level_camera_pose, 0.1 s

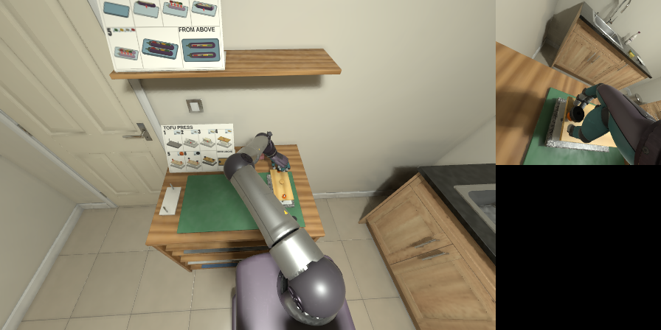R 181 815 643, -1 100 0, 98 1 -21, 40, tips 15 19 124, 24 74 126, 6 74 126, -10 41 60, -22 40 55. Base. Camera 933, 0 77 63, 100 0 0
R545704411499600500598501479040t500500500i500500500m500500500r500500500l500500500 B500500500

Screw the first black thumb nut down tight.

R545703410500600500592501540039t500501500i499500500r500498504l500500502
